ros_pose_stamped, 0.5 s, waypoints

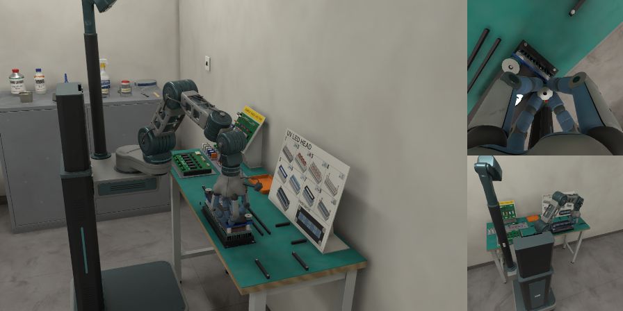R 300 -555 98, 0 0 -100, -100 4 0, 17, tips 0 -18 156, 18 0 157, 0 18 157, -19 0 156. Base. Camera -122 -1736 792, 32 88 -36, 94 -33 3
pose: {position: {x: 0.3002, y: -0.5549, z: 0.0976}, orientation: {x: -0.694, y: 0.720, z: -0.001, w: 0.001}}
gripper: {position: 0.0174}
thumb: {thumb_x: 0.0000, thumb_y: -0.0179, thumb_z: 0.1564}
index: {index_x: 0.0178, index_y: 0.0000, index_z: 0.1567}
middle: {middle_x: 0.0000, middle_y: 0.0185, middle_z: 0.1566}
ring: {ring_x: -0.0187, ring_y: 0.0000, ring_z: 0.1563}
base: {forward: 0.0000, left: 0.0000, turn_left: 0.000}

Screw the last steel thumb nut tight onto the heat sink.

pose: {position: {x: 0.2994, y: -0.5550, z: 0.0998}, orientation: {x: -0.841, y: 0.541, z: -0.002, w: -0.001}}
gripper: {position: 0.0267}
thumb: {thumb_x: 0.0000, thumb_y: -0.0228, thumb_z: 0.1567}
index: {index_x: 0.0224, index_y: 0.0000, index_z: 0.1570}
middle: {middle_x: 0.0000, middle_y: 0.0234, middle_z: 0.1569}
ring: {ring_x: -0.0236, ring_y: 0.0000, ring_z: 0.1566}
base: {forward: 0.0000, left: 0.0000, turn_left: -0.001}
